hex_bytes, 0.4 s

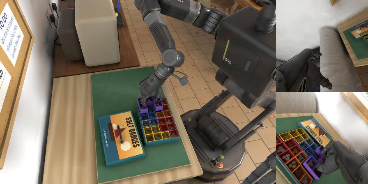R 49 688 536, 0 100 1, -88 0 -48, 23, tips 15 21 124, 16 73 126, 7 45 63, -10 43 56, -22 42 51. L 302 483 161, 0 100 0, 87 0 49, 96, tips 15 12 123, 21 -106 124, 4 -106 125, -13 -107 122, -28 -104 102. Base. Camera 765, 0 76 65, 100 0 0

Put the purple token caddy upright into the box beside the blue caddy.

7EE7F18237F97D5836EB2800800800800800800800800800800800800800800800800800800800800800000800800800800800800800800800800800800800800800800800800
